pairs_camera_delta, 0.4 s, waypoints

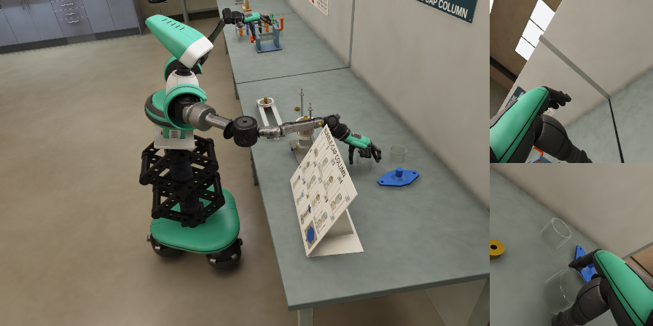R 483 -12 1478, 28 86 43, 92 -12 -37, 85, tips 15 -4 125, 23 95 127, 6 98 125, -10 40 66, -21 39 60. L 97 -737 2023, 52 45 73, -77 61 17, 96, tips 15 12 123, 21 -106 124, 4 -106 125, -13 -107 122, -28 -104 102. Base. Camera 1740, -11 -81 -58

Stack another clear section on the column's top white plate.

R: position x=+0 y=+3 z=+1 rotation rx=+0.0 ry=+0.0 rz=+0.0 grip=-15 thumb thumb_x=+0 thumb_y=+13 thumb_z=+2 index index_x=+0 index_y=+2 index_z=+0 middle middle_x=+0 middle_y=-7 middle_z=+0 ring ring_x=+0 ring_y=+0 ring_z=-3 little little_x=+0 little_y=+0 little_z=-3 | L: position x=+0 y=+0 z=+0 | base forward=+0 left=+0 turn_left=+0.0
